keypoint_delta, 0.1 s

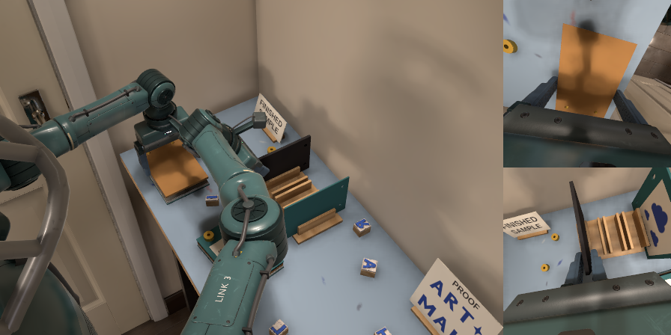R -19 893 769, 48 83 28, 51 0 -86, 15. L -220 942 840, -1 100 -1, -85 -2 -52, 102. Base. Camera 978, -3 76 65, 100 4 0

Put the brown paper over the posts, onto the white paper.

R500500500500499500500499500 L499505500506500504496499498
